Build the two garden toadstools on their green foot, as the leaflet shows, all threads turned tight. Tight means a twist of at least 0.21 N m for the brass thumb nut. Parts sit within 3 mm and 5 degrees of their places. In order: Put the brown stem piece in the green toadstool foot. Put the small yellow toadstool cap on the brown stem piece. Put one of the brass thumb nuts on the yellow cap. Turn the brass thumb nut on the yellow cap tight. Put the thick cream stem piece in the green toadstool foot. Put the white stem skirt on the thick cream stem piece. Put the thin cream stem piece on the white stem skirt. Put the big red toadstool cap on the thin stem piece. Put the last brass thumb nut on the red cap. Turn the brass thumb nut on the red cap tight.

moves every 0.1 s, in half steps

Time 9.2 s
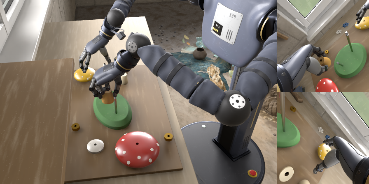C539 R454676506500600501409500458096t515488623i521606624m504606625r487607622l472604602e498621594 L473655437499600500600501495030t515476624i524431625m505429625r490457556l478458551e559629387

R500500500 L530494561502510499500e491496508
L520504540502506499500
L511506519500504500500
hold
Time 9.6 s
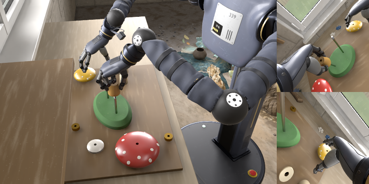C539 R454676506500600500409500458096t515488623i521606624m504606625r487607622l472604602e498621594 L477655445499600500600501491030t515476624i524431625m505429625r490457556l478458551e558629389

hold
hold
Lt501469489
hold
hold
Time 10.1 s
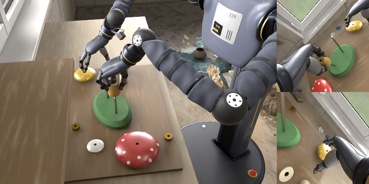C539 R454676506500600501409500458096t515488623i521606624m504606625r487607622l472604602e498621594 L477655445500600500600500491030t514476624i523431625m505429625r490457556l478458551e558629389

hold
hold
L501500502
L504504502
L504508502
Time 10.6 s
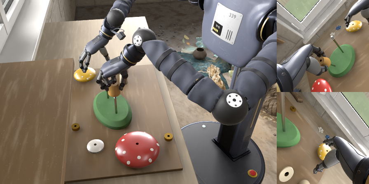C539 R454676506500600501409500458096t515488623i521606624m504606625r487607622l472604602e498621594 L477655445500600500600500491030t514476624i523431625m505429625r490457556l478458551e558629388

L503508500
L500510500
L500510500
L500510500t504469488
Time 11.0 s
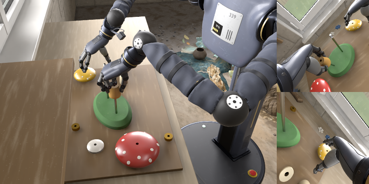C539 R454676506500600501409500458096t515488623i521606624m504606625r487607622l472604602e498621594 L477658445500600500600500491030t514476624i523431625m505429625r490457556l478458551e559631389

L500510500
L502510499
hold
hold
